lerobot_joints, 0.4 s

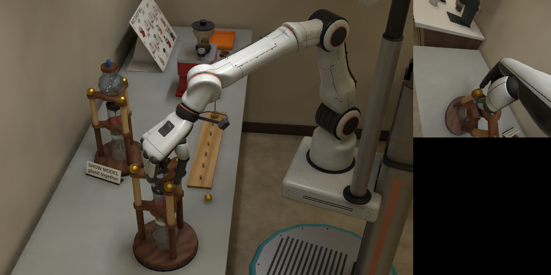R joints -55 12 91 -11 47 -15, 415 551 328, 0 0 -100, 55 84 0, 17, tips 22 39 177, 22 93 178, 9 61 104, -14 59 92, -31 57 82. Torso joints 471. Base. Camera -103 1466 1244, 32 -74 -59, -92 -40 -1
{"j1.pos": -55.0, "j2.pos": 11.7, "j3.pos": 90.7, "j4.pos": -10.9, "j5.pos": 46.9, "j6.pos": -14.7, "grip.pos": 12, "thumb_x.pos": 21.5, "thumb_y.pos": 39.0, "thumb_z.pos": 176.7, "index_x.pos": 21.7, "index_y.pos": 93.4, "index_z.pos": 178.2, "middle_x.pos": 8.7, "middle_y.pos": 61.2, "middle_z.pos": 104.5, "ring_x.pos": -14.0, "ring_y.pos": 59.0, "ring_z.pos": 91.7, "little_x.pos": -30.8, "little_y.pos": 57.2, "little_z.pos": 82.2, "t1.pos": 471.0, "forward.pos": 0.0, "left.pos": 0.0, "turn_left.pos": 0.0}

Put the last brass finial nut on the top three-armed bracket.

{"j1.pos": -53.4, "j2.pos": 7.9, "j3.pos": 90.6, "j4.pos": -8.8, "j5.pos": 51.5, "j6.pos": -20.8, "grip.pos": 16, "thumb_x.pos": 21.5, "thumb_y.pos": 36.0, "thumb_z.pos": 176.7, "index_x.pos": 21.7, "index_y.pos": 97.4, "index_z.pos": 178.2, "middle_x.pos": 8.9, "middle_y.pos": 62.0, "middle_z.pos": 106.0, "ring_x.pos": -13.9, "ring_y.pos": 57.6, "ring_z.pos": 93.5, "little_x.pos": -29.5, "little_y.pos": 55.8, "little_z.pos": 85.0, "t1.pos": 471.0, "forward.pos": 0.0, "left.pos": 0.1, "turn_left.pos": 0.0}
